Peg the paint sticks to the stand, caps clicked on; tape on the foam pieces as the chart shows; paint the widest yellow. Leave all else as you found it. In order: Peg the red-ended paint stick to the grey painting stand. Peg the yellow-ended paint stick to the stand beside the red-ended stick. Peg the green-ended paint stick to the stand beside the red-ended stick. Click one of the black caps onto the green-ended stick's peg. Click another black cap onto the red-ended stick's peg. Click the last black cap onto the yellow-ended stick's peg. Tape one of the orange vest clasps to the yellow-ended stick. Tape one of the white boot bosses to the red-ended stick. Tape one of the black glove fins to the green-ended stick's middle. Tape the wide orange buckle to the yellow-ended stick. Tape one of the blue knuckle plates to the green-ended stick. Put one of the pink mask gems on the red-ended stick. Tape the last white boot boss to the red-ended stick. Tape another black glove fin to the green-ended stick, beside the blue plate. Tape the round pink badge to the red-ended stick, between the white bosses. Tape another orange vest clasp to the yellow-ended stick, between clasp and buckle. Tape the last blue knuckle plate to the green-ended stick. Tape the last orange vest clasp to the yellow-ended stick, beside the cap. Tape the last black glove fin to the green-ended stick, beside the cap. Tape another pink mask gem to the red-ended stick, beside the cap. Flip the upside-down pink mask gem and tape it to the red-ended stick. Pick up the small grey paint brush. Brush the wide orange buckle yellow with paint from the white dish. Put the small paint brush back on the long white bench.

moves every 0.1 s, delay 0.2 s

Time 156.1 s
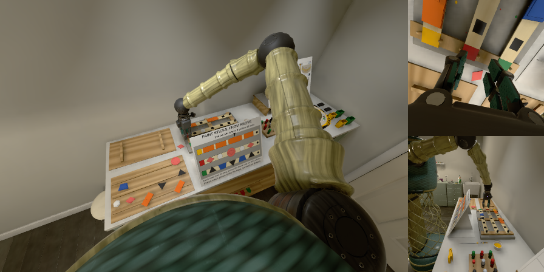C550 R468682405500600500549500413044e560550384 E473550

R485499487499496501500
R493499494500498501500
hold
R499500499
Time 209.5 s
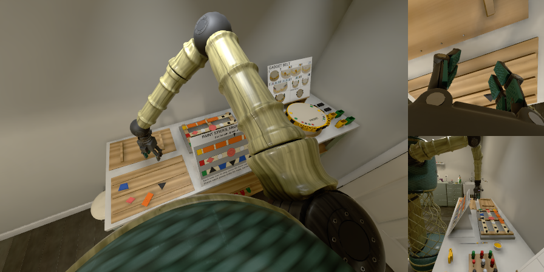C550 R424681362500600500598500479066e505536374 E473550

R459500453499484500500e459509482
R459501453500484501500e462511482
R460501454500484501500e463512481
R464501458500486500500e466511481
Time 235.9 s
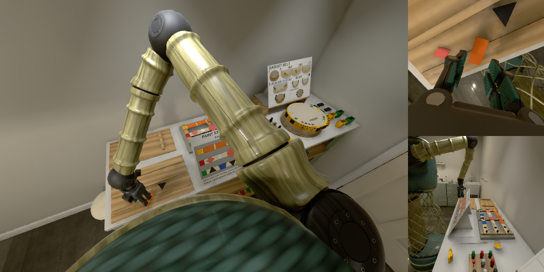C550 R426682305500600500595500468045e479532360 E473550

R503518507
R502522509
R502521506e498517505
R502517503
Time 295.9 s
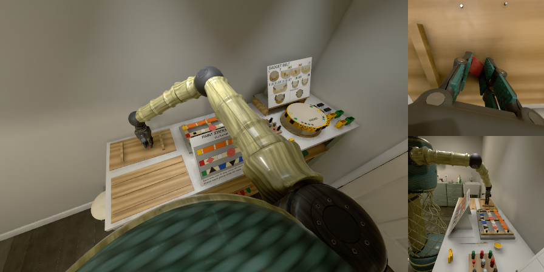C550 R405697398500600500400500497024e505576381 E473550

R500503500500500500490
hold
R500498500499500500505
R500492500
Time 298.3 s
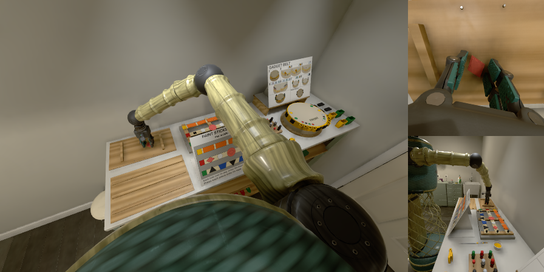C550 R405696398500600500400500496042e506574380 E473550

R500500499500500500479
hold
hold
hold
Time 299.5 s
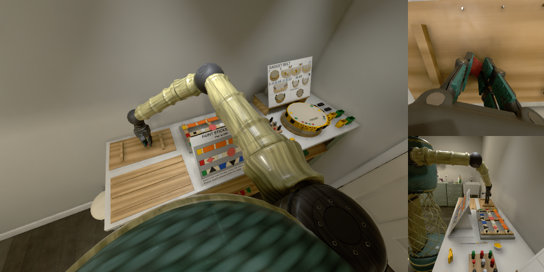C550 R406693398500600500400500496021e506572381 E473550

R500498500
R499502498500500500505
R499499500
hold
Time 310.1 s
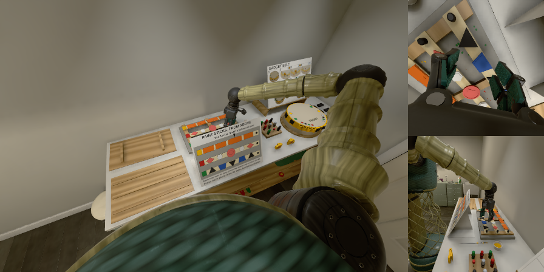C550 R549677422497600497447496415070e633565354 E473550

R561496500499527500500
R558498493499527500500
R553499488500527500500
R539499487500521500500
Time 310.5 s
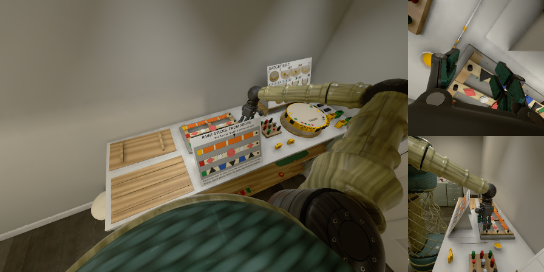C550 R575675422494600496419493442070e648570338 E473550

R523499490499513500500
R508499496
R500500499500501499500
hold
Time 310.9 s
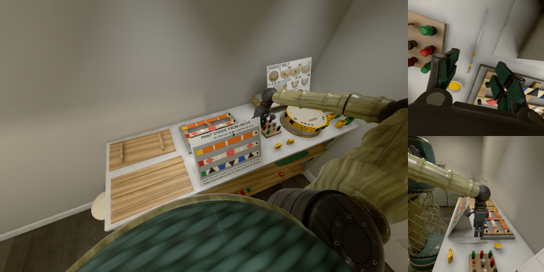C550 R586676418493600497408492462070e654574327 E473550

R496497497500500499500
R496497497
hold
hold
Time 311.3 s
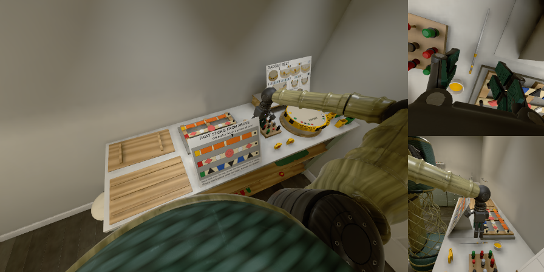C550 R583675417493600497408493462070e651574325 E473550

hold
R497499498
R497500498
hold
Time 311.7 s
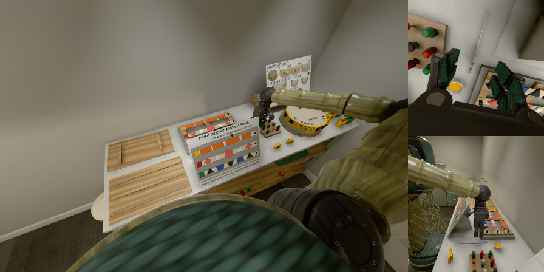C550 R582675416494600497408493462070e650574325 E473550

hold
hold
R499501500
R499501500
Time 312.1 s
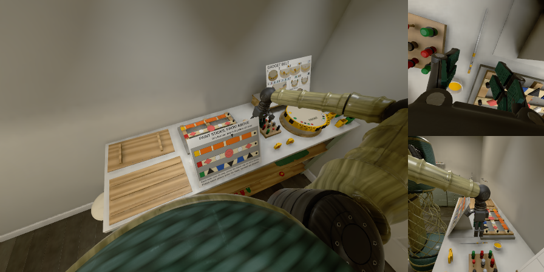C550 R582675416494600497408493462070e651574325 E473550

R499501500
R499501499
hold
hold
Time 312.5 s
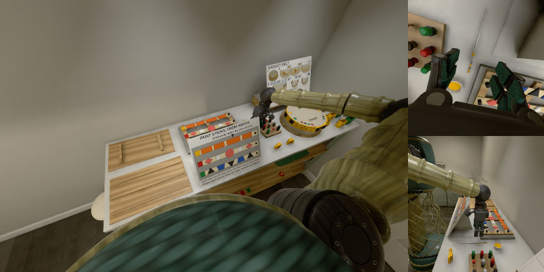C550 R583675417494600497408493462070e652574326 E473550

R500502500e484449518
Re476432526
Re473424527
R511494501501501499500e472420524
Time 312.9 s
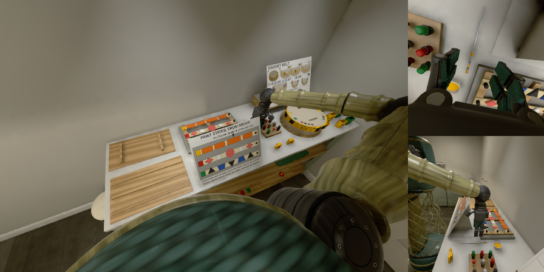C550 R582676417493600497408492461070e653573328 E473550

Re471421521
Re470427519
R516492500e471439516
Re476464514
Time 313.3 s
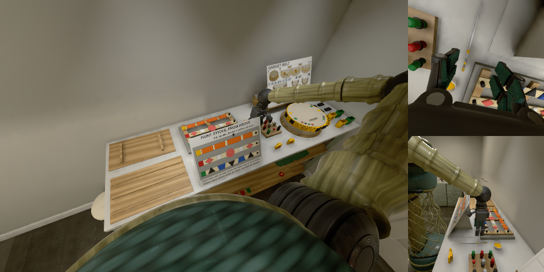C550 R583676417493600497408492461070e642549338 E473550

Re479480514
Re479481513
Re480483512
Re480485512
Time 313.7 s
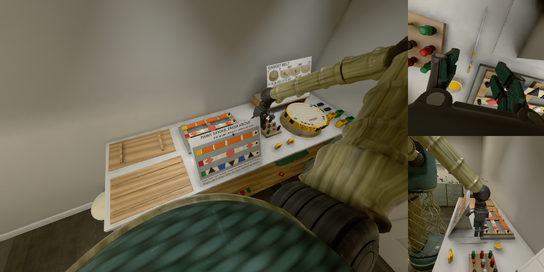C550 R585674418494600498408493462070e632533344 E473550

Re479485512
Re479486511
Re483489508
hold
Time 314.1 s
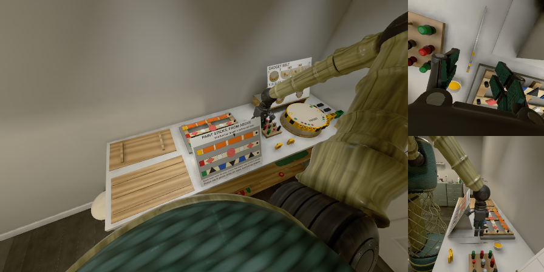C550 R587675418494600498408493462070e627528349 E473550

hold
hold
hold
R499504498500500500460
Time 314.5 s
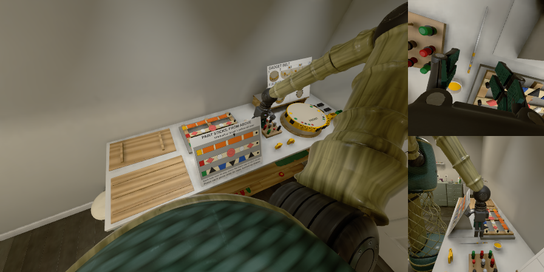C550 R587675418494600497408493462070e622525351 E473550

R500511496501500500460
R502523494501500500460
R503532492501500501475
R502535494
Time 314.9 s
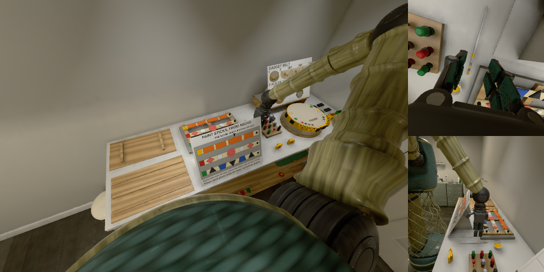C550 R588680417494600498408493462025e622527353 E473550

R501533497501500500500
R499526499
R499520499
R499513499e501513504
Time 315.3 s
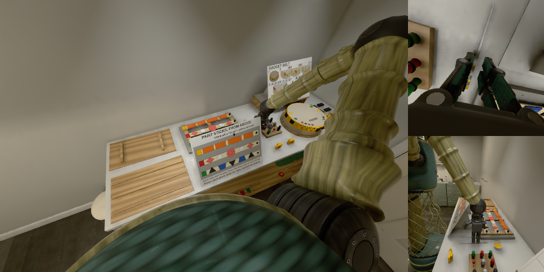C550 R588695415493600498408493462020e619536358 E473550

R499509498501500500500
R499505498
hold
hold
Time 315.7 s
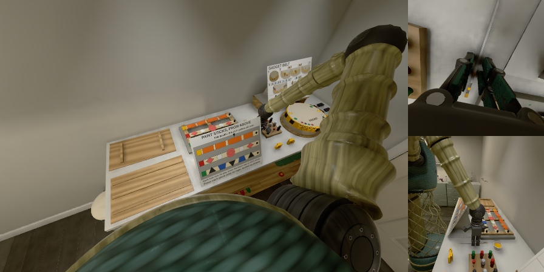C550 R588699416493600499408493462020e619539360 E473550

R500501499
R500501499500501501480
hold
hold
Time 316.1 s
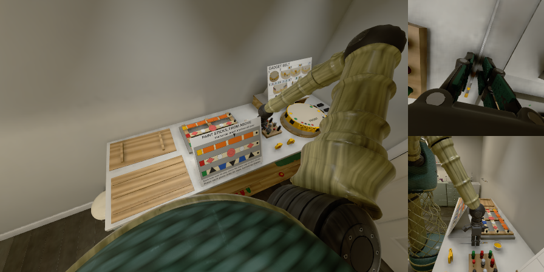C550 R588699416493600499408494462020e619539360 E473550

hold
R499498500
R499492500
R500484499
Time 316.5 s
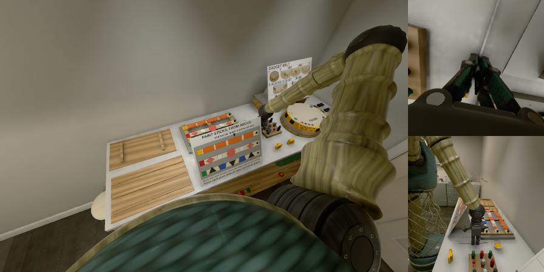C550 R588699416493600499408493462007e619540359 E473550

R499474499
R498466500
R498461501500498499500e507477485
R497462502500494499500e508479484
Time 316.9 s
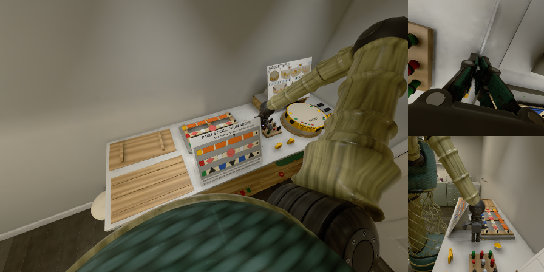C550 R588689416492600500408493462007e620532355 E473550

R496470506500487499500
R495481511500479499500
R494491515500473498500
R494495517501470498500
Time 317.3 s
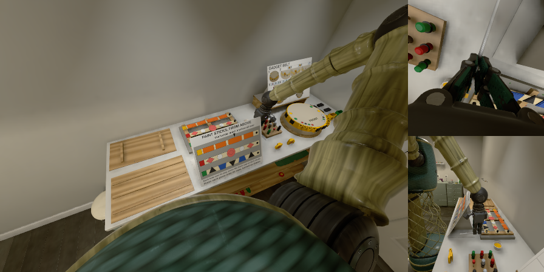C550 R587677418494600500414494450007e623526351 E473550

R493496517502469499500e506514502
R492495516502468499500e507515501
R492494516502468499500
R492496515502470499500
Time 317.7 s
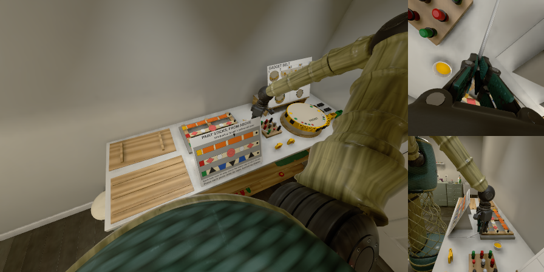C550 R584674426497600499450497414007e625532351 E473550

R493496513502476500500
R495497508502483500500
R498498504502491500500
R499499501501497500500
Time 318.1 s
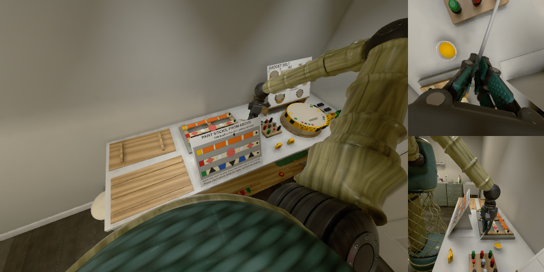C550 R581673431498600500484500401007e625535352 E473550

hold
R500500500
hold
hold
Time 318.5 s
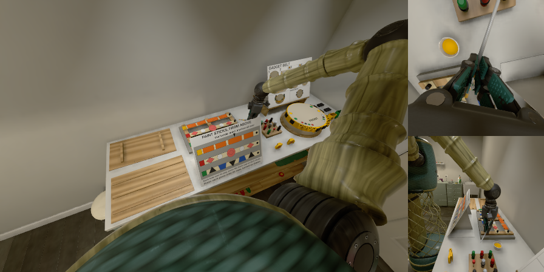C550 R581673432498600501487501401007e626535353 E473550

R499498499
hold
hold
R500499499
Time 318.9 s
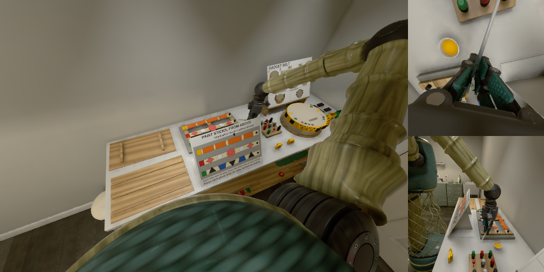C550 R581673432498600501486500401007e625535353 E473550

R500499499
hold
R500499501499498497500
R501498505499496492500e481493512
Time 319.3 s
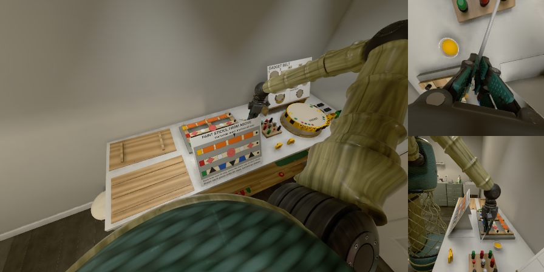C550 R582673432498600501486500401007e626535353 E473550

R501497510499493485500e462485522
R503496514499489478500e441480531
R503494517500487473500e427480534
R502493518501486471500e422485532
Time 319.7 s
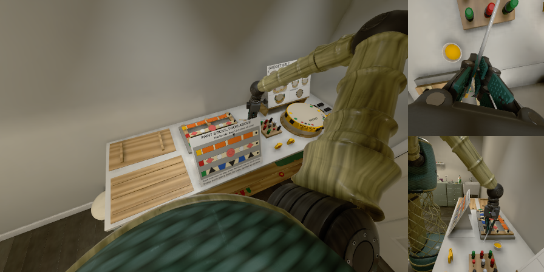C550 R582673435517598500497500400007e609529361 E473550

R502492517502486470500e421492529
R502493517504486471500
R504494519506486471500
R506495520507486472500e426513518
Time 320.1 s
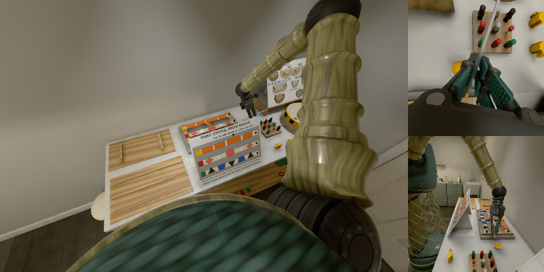C550 R584670443555583509517500401007e576524372 E473550

R507499519507487475500e435520515
R508506517507489478500e443526513
R505515512506492485500e459530511
R500523505503496492500e478530509
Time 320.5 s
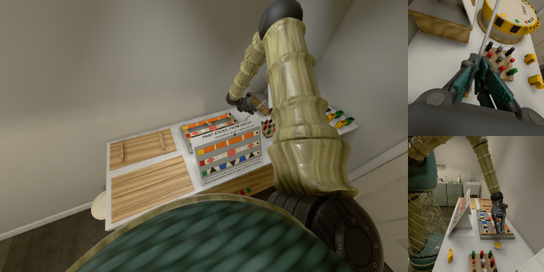C550 R588670452578556528534500406007e550532380 E473550

R499524500
R500522498
R501515499
R500506499
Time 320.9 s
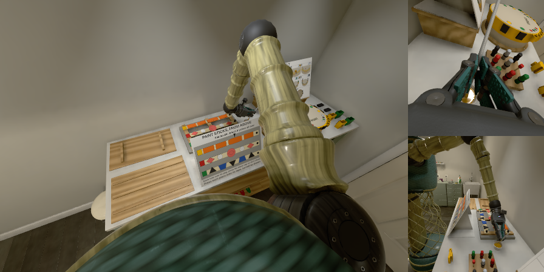C550 R588680454581550532537499407007e543543384 E473550

hold
hold
R500499499
hold
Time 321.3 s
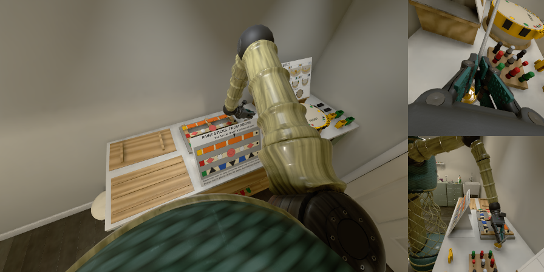C550 R588681453580550532538499407007e543544384 E473550

hold
R501500500
R501500500
hold
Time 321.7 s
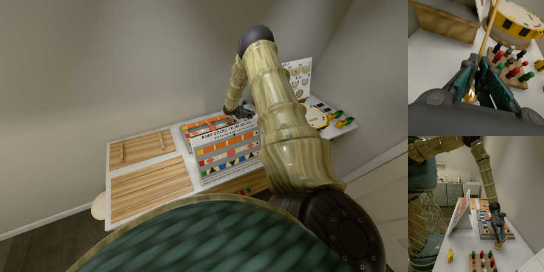C550 R588682453580550532538499407007e543544383 E473550

hold
R499491500
R498481500e504484496
R492470499501500499500e500477494
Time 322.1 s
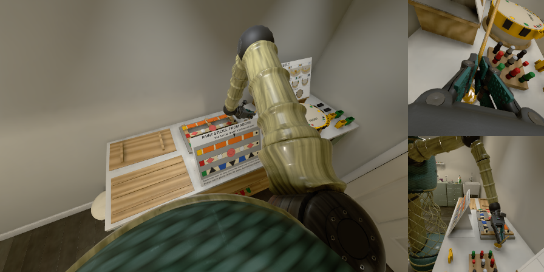C550 R588682453580550532538499407007e543545384 E473550

R483466499502500497500e490476493
R463474502503500493500e469490495
R445487503504500490500e451511499
R435494504504500487500e441520498
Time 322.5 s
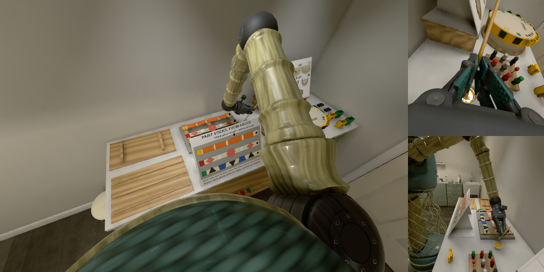C550 R580668454582546534538500408007e538535381 E473550

R435495504505501487500e442524496
R435495503505500488500e445526494
R436494502505500488500e447528492
R434494502505500487500e449530490
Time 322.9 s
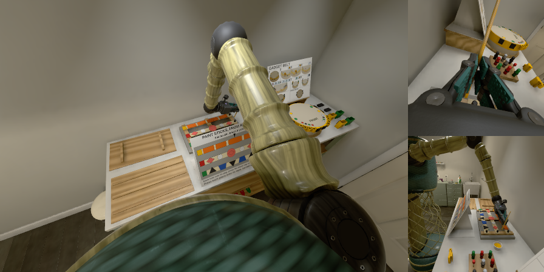C550 R554666456589528536538500407007e515544379 E473550

R435495503505500487500e452534489
R438496503505500488500e458534488
R443496503505500489500
R458496502504499492500
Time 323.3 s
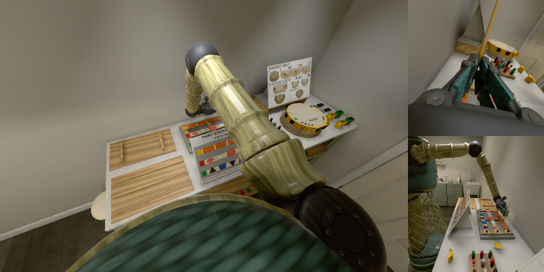C550 R526663457592510537537500407007e495557375 E473550

R473498501502499495500
R488499500501500497500
hold
hold
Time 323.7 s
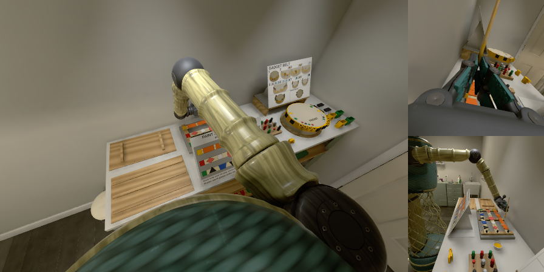C550 R513662458593500538538500407007e486565372 E473550

hold
hold
hold
R500499500
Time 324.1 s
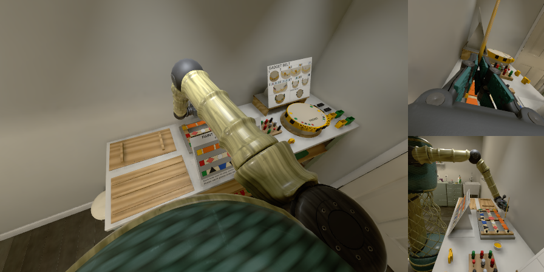C550 R513662458593500538538500407007e486565372 E473550

hold
hold
hold
R504504497
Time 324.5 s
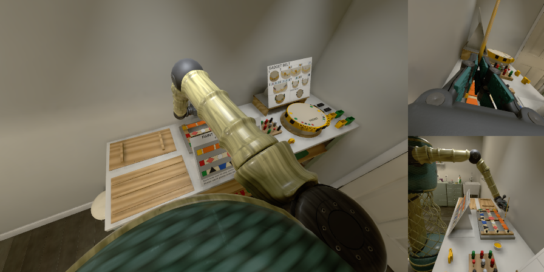C550 R513662458593500537537500407007e486565372 E473550

R509510494
R514515493
R514517493e507508504
R509515495
